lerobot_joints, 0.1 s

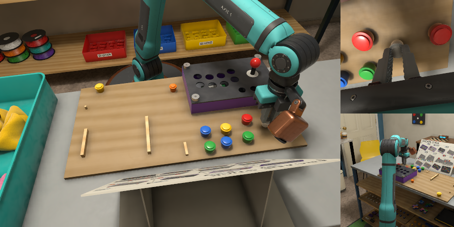R joints -10 15 90 0 74 29, 789 133 56, 0 0 -100, 33 94 0, 17. Camera 1074 -308 610, -61 25 -75, 45 89 -6
{"j1.pos": -9.8, "j2.pos": 15.2, "j3.pos": 90.2, "j4.pos": 0.4, "j5.pos": 74.3, "j6.pos": 29.1, "grip.pos": 15}

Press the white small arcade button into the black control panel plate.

{"j1.pos": -10.3, "j2.pos": 13.5, "j3.pos": 88.7, "j4.pos": 0.4, "j5.pos": 77.6, "j6.pos": 29.6, "grip.pos": 6}
